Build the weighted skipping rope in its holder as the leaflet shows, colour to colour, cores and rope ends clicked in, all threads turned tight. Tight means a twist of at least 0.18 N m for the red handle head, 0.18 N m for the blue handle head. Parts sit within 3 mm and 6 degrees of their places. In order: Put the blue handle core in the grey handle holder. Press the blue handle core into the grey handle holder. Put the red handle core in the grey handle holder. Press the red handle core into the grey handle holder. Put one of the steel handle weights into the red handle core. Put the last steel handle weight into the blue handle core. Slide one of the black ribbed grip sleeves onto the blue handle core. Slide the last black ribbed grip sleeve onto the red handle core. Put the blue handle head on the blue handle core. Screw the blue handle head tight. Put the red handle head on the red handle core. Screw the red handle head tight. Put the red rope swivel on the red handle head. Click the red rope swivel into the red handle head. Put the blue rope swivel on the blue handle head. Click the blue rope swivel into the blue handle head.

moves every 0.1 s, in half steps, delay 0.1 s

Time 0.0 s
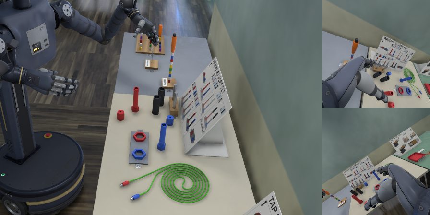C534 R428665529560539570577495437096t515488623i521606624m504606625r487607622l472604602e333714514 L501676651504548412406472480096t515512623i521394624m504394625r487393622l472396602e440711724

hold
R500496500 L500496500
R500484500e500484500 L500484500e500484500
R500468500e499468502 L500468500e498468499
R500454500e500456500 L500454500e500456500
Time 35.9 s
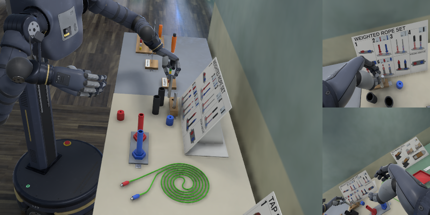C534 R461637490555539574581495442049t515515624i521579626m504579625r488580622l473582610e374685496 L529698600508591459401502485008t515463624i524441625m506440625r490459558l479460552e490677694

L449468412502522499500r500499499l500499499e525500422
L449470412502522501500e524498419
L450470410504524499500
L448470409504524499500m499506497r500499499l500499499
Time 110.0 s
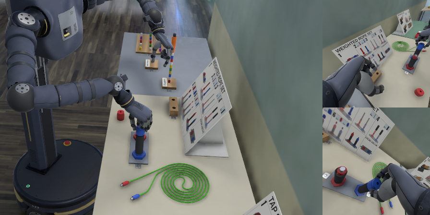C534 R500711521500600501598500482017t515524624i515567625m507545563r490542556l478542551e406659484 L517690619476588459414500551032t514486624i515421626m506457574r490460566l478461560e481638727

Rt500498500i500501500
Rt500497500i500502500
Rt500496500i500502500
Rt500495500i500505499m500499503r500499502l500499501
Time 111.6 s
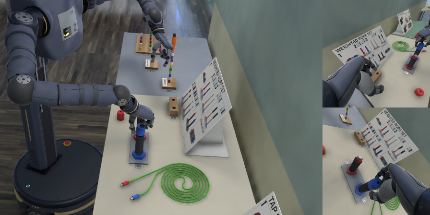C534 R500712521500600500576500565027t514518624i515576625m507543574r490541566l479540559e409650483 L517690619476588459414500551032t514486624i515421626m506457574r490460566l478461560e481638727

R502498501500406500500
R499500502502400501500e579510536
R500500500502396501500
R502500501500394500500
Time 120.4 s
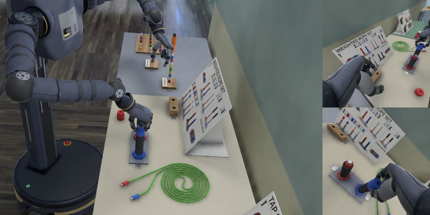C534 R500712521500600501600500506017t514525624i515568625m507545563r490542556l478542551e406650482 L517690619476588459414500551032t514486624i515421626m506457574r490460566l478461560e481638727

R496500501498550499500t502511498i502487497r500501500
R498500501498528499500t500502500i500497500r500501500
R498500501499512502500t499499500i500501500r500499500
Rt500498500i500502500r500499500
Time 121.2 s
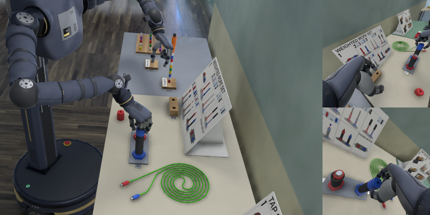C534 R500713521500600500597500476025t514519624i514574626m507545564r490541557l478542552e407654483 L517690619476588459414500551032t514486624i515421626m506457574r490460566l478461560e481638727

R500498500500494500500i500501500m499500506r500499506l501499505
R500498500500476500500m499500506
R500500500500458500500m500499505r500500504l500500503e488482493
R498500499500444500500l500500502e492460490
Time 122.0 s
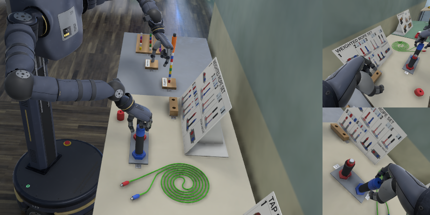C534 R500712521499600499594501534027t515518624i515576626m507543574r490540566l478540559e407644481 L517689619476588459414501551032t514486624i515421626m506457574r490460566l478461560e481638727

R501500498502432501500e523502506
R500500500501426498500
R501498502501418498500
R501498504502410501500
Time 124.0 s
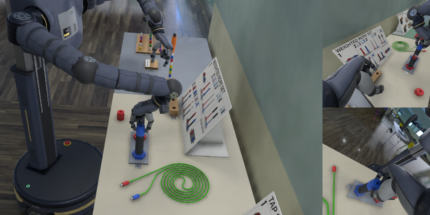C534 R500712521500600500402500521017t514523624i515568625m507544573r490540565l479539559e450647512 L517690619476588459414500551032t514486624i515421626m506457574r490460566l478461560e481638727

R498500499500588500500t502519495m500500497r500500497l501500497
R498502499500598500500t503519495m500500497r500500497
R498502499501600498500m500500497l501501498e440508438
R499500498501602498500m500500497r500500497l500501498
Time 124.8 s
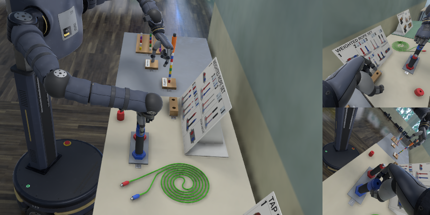C534 R500713521499600499503501600016t514524624i515567625m507544566r490541558l479540553e425649490 L517690619476588459414500551032t514486624i515421626m506457574r490460566l478461560e481638727

R498502499501604498500e414486458
R496502499501596498500
R496502499501582498500m500501499r499501499l500501499e452460477
R496502499498570499500
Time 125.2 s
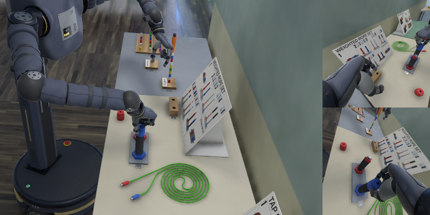C534 R500713521500600500568500573016t514525624i515568625m507544563r490541557l478541551e411644483 L517690619476588459414500551032t514486624i515421626m506457574r490460566l478461560e481638727

R496502499498566499500
R496502501500564500500e485496496
R496502501500562500500e482524497
R496502501498564499500e487540501
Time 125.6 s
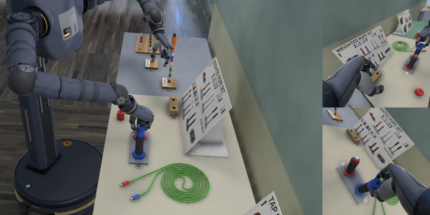C534 R500713521500600501596500528016t514525624i515568625m507545563r490542556l478542551e407642481 L517690619476588459414500551032t514486624i515421626m506457574r490460566l478461560e481638727

R496502501498566499500
R498502499498562499500
R498500499498554499500
R496500499498538499500t508518495r500501499
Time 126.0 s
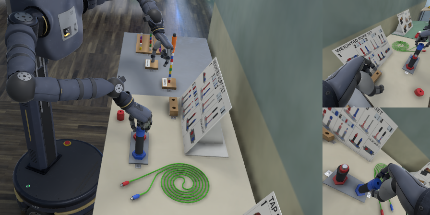C534 R500713521500600501599500489016t511525624i515568625m507545563r490542556l478542551e408648482 L517690619476588459414500551032t514486624i515421626m506457574r490460566l478461560e481638727

R497500497498518501500
Rt511518496
hold
Rt512518495
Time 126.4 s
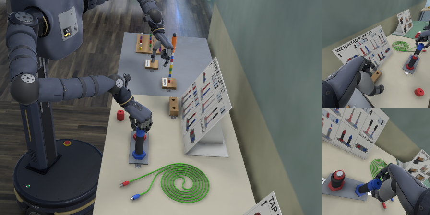C534 R500713521500600500597500477016t510525624i516568625m507545563r490543556l478542551e409649483 L517690619476588459414500551032t514486624i515421626m506457574r490460566l478461560e481638727

R497502497500514500500
R496502499500536500500
R496500501498548501500t512518495
R496500499498548501500
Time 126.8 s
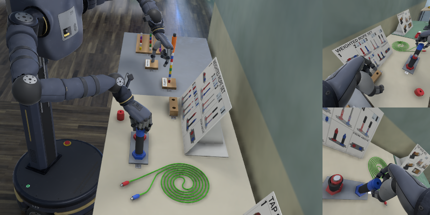C534 R500713520500600500589500454016t512525624i515568625m507545563r490543556l478542551e412651484 L517690619476588459414500551032t514486624i515421626m506457574r490460566l478461560e481638727

R498500501499534502500
hold
Rt512518496
hold
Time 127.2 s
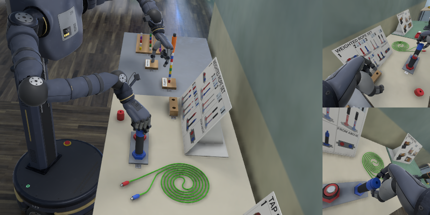C534 R500713520500600500583500445016t511525624i515568625m507545563r490543556l478542551e414652485 L517690618476588459414500551032t514486624i515421626m506457574r490460566l478461560e481638727

Rt512517496i502483495
Rt506508498i500492498
Rt500500499i500501500
Rt500498500i500501500
R500500506t501497500i500502500
Rt501496500i500503500
Rt502495500i501505500m500499503r500498502l500499502
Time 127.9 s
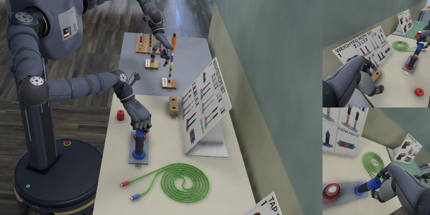C534 R500713521500600500583500445020t511523624i515571626m507545563r490543556l478542551e415652486 L517690619476588459414500551032t514486624i515421626m506457574r490460566l478461560e481638727

Rt502496501i500505500m500499507r500499503l500499503
Rt503497501i500503500m500498507r500498507l501498506
Rm499500506l501499504
Rm499500505r500500503l500500503
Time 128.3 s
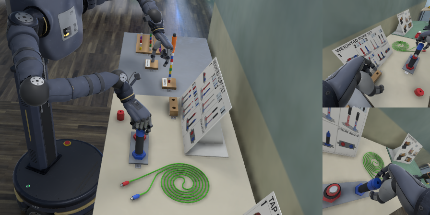C534 R500713521500600500583500445027t514518624i515576626m507543570r490540561l478540555e415652486 L517690619476588459414500551032t514486624i515421626m506457574r490460566l478461560e481638727

Rr500500502l500500502
Rr500500502
Rr500500502
Rr500500502l500500501
hold
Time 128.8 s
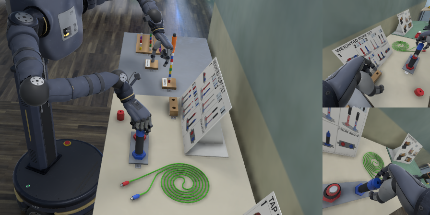C534 R500713521500600500583500445027t514517625i515576626m506543574r490540565l478540558e415652486 L517690619476588459414500551032t514486624i515421626m506457574r490460566l478461560e481638727

R500484500t501496500i500504500
R500462500e501478496
R493438512502500499500t500497500l501499501e498470493
R483420531507496496500e492468492
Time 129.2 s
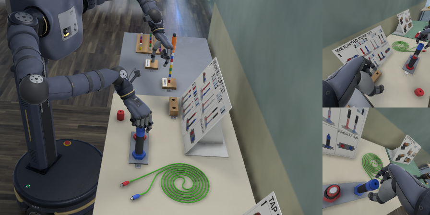C534 R499706522500600501583500445033t515514625i515580626m506543574r490540566l478540559e415648485 L517690619476588459414500551032t514486624i515421626m506457574r490460566l478461560e481638727

R474428557512494493500
R465454577514492493500
R457490590516492494500
R458518594517492492500
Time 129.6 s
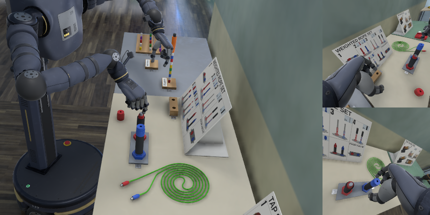C534 R492695537505599511586501449033t515514625i515580626m506543574r490540566l479539560e414647484 L517690619476588459414500551032t514486624i515421626m506457574r490460566l478461560e481638727

R459538592517492492500
R460548589517490492500e507540512
R461558585519490491500e501546513
R462566579519492491500e498556516
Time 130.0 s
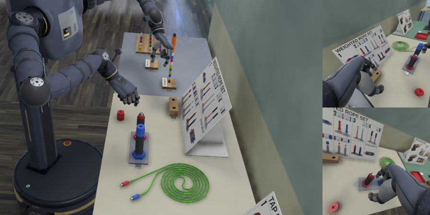C534 R484705557510597523589501455033t515514625i515580626m506543574r490540566l479539560e415656487 L517689619476588459414500551032t514486624i515421626m506457574r490460566l478461560e481638727

R466574574517492490500e493564519
R469580568517490492500e488566522
R471586561517492492500e482564522
R473586553515492492500e479562523
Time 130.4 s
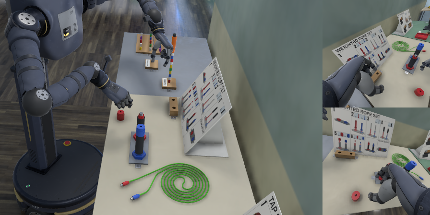C534 R477722572514592536592501461033t515514625i515580626m506543574r490540566l479539560e413669491 L517690619476588459414500551032t514486624i515421626m506457574r490460566l478461560e481638727

R479574540512494493500e480550520
R486554527507496496500
R494530515505498497500
R496514507
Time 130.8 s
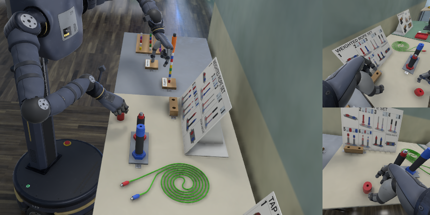C534 R474733579516589542593500464033t515514625i515580626m506543574r490540566l479539560e410677494 L517690619476588459414500551032t514486624i515421626m506457574r490460566l478461560e481638727

R498506501
R500502500
hold
hold
hold
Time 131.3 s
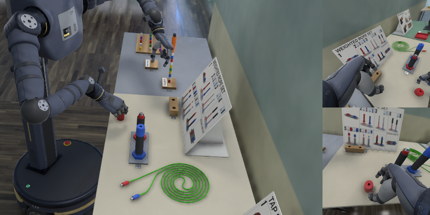C534 R474734579516589542593500464033t515514625i515580626m506543574r490540566l479539560e409678495 L517690619476588459414500551032t514486624i515421626m506457574r490460566l478461560e481638727

R502512507
R505524514502500501500
R506532516
R507532514
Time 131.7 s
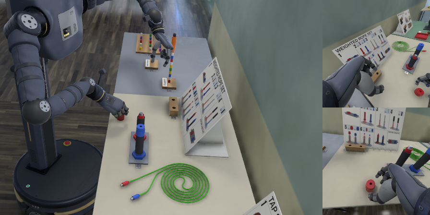C534 R475739581516589543593501464033t515514625i515580626m506543574r490540566l479539560e410681497 L517690619476588459414500551032t514486624i515421626m506457574r490460566l478461560e481638727

R505528514
R503522511t500505500i500496500
R502514507t500506500i500495500e508504508
R501508504i500495500
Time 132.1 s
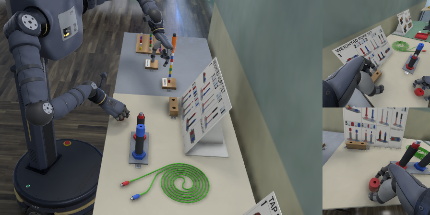C534 R476743584516589543593500464028t515517625i515577626m506543574r490540566l479539560e411684500 L517689619476588459414500551032t514486624i515421626m506457574r490460566l478461560e481638727

Rt500505500i500495500
Rt500504500i500495500
Rt500504500i500494500
Rt500505500i500494500
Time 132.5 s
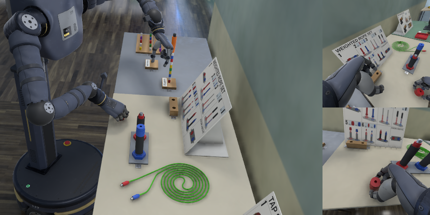C534 R476744584516589543593500464019t515523625i515571626m506543574r490540566l479539560e412684500 L517690619476588459414500551032t514486624i515421626m506457574r490460566l478461560e481638727

Rt500505500i500494500
Rt500502499i500497499
Rt501507498i501492498m500501499r500500499l500500499
Rt501512497i501488497m500500497r500500497l501500497
Rt501514497i501487497
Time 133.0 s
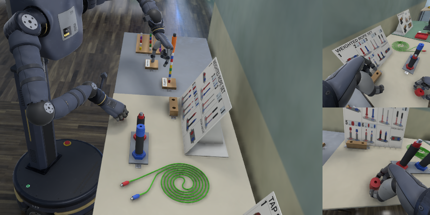C534 R476744584516589543593500464017t515524624i515569625m506543573r490540565l479539559e412684500 L517690619476588459414500551032t514486624i515421626m506457574r490460566l478461560e481638727

Rm500500497r500500497l501501497
R500496500i502487497m500500497r500500497
R500476500m500500497l500500498
R501452496500498500500m500500497r500500497l500500498
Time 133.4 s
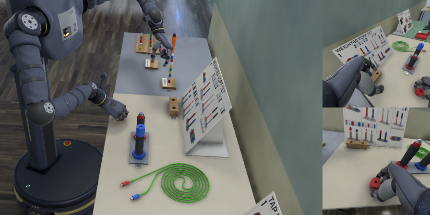C534 R476743584516589543593500464017t515524624i515568625m506543569r490540561l479540555e412683500 L517690619476588459414500551032t514486624i515421626m506457574r490460566l478461560e481638727

R510426486500488500500
R517412476500478500500m500500497r500501497l500501498e514424456
R530412458500472500500
R540420444499468502500m500501497r500501498l500501498
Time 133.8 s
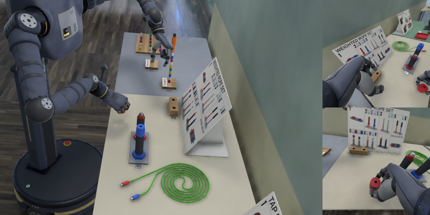C534 R479725579510589545597500477017t515524624i516568625m506543565r490541558l479540553e414669491 L517690619476588459414500551032t514486624i515421626m506457574r490460566l478461560e481638727

R547426434499466502500
R548432428500466500500
R547442432500468500500m500501499r500501499l500501499e499396475
R544448437500472500500
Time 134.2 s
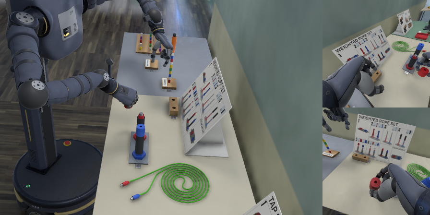C534 R488712566500589545600500498017t515524624i515568625m506544563r490541557l478541551e413647484 L517690619476588459414500551032t514486624i515421626m506457574r490460566l478461560e481638727

R544456437499474502500
R546464436499476502500r499502499e508456500
R543472441500478500500e502496501
R527494460500484500500
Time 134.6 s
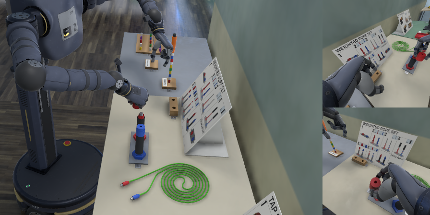C534 R497704553492589544599501517017t515524624i515568625m506545563r490543556l478542551e414637483 L517690619476588459414501551032t514486624i515421626m506457574r490460566l478461560e481638727

R514512477500490500500
R507516489500494500500
hold
R500502500
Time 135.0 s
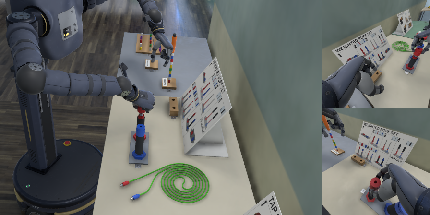C534 R500705548489589544597501523017t515524624i515568625m506545563r490543556l478542551e415640484 L517690619476588459414500551032t514486624i515421626m506457574r490460566l478461560e481638727

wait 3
R500500500
hold
hold
R498504499
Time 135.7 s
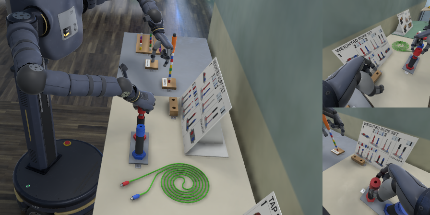C534 R500705548489589543597501523017t515524624i515568625m506545563r490543556l478542551e415640484 L517690619476588459414500551032t514486624i515421626m506457574r490460566l478461560e481638727

R498510499501498498500
R500514500
R500514500
R500514500
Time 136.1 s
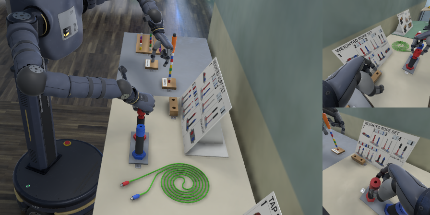C534 R500708548489589544597500524017t515524624i515568625m506545563r490543556l478542551e415642484 L517690619476588459414500551032t514486624i515421626m506457574r490460566l478461560e481638727

R500514500
R500514500
R500514500
hold
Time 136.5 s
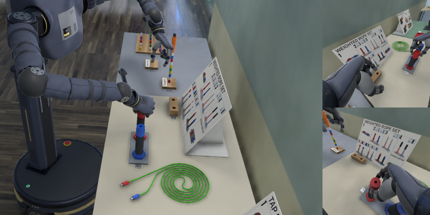C534 R500711548489589544597500524018t516524624i516568625m506545563r490543556l478542551e415643484 L517690619476588459414500551032t514486624i515421626m506457574r490460566l478461560e481638727

R500502500
hold
hold
R498504499500518500500t501518495i502483495
R496504499499536502500t501519495i502482495
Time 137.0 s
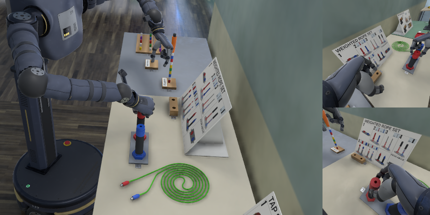C534 R500711548493589544599500516017t516524624i516568625m506545563r490543556l478542551e415642484 L517690619476588459414500551032t514486624i515421626m506457574r490460566l478461560e481638727

R494504500499544502500t501520495e481502493
R496504501500546500500e474538495
R496504499500548500500e469560498
R496504499500548500500
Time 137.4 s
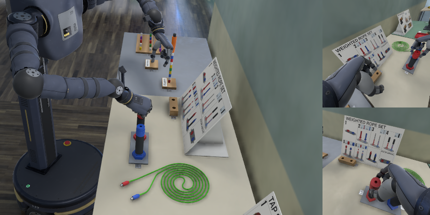C534 R500711548505589545599500488017t515525624i515568625m506545563r490543556l478542551e410647483 L517689619476588459414500551032t514486624i515421626m506457574r490460566l478461560e481638727

R496504499500548500500e486554507
R496504499500548500500t501516496i502484495
R498502499500534500500t500507499i501493499
R498502499500516500500t500499500i500501500
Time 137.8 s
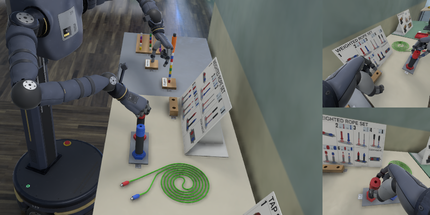C534 R500711548519589541591500458017t515524624i515568625m506545563r490543556l478542551e409656484 L517690619476588459414500551032t514486624i515421626m506457574r490460566l478461560e481638727

R498504499500506500500t500498500i500502500
Rt500497500i500503500
Rt500497500i500503500
Rt500495500i500505500m500499504r500498504l500498503
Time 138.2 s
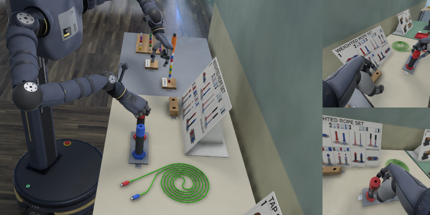C534 R500711548520589541590500456023t515520624i515573626m506545563r490543556l478542551e409657485 L517690619476588459414500551032t514486624i515421626m506457574r490460566l478461560e481638727

R500498500t500497500m500498507r500499503l500499503
R500498500498496499500m500498507r500498507l501498506
R502500501496480501500m500500506r500500504l501500504
R504500499495462503500m500500505r500500504l500500503
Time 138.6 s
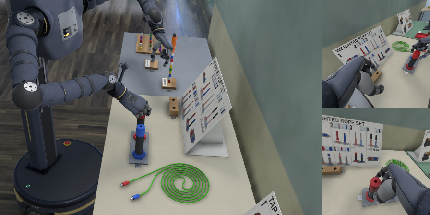C534 R500712548517590540592500461026t515518624i515576626m506543571r490541562l478540556e409656484 L517690619476588459414500551032t514486624i515421626m506457574r490460566l478461560e481638727

R504498499493450502500r500500502l500500502e510454492
R504498501493446502500m500500502r500500502e522432494
R503498503493444502500e533420499
R504498501492444500500m500501501r500499501l501500501
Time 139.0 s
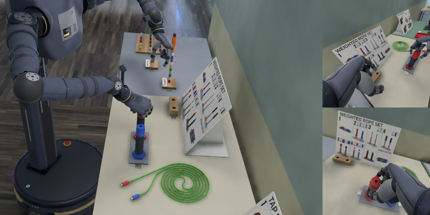C534 R500711548498592538600500504027t515518624i515576626m506543574r490541565l478540558e414643484 L517690619476588459414500551032t514486624i515421626m506457574r490460566l478461560e481638727

R504498501492446498500m500501501
R504498501492448498500r500499501l500499501
R501498502492448498500l500499501e522506510
R499498504492442498500
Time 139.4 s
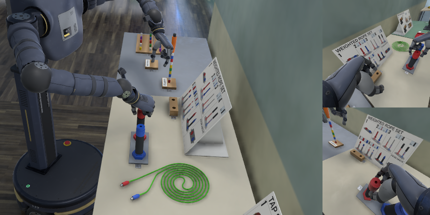C534 R500711548487595530591500541027t515518624i515576626m506544574r490540566l478539560e419640486 L517689619476588459414501551032t514486624i515421626m506457574r490460566l478461560e481638727

R501498504493428496500
R500500506491416494500
R500498506492406490500e557528536
R500498506493398488500
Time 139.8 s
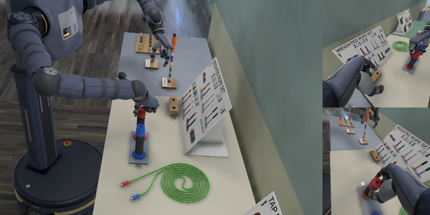C534 R500711548479597512550500587027t515518624i515576626m506544574r490540566l478539560e428646491 L517690619476588459414500551032t514486624i515421626m506457574r490460566l478461560e481638727

R498498506495396486500e571512552
R497500503498396485500
R498498501500394484500
R496500501502394486500e562496560
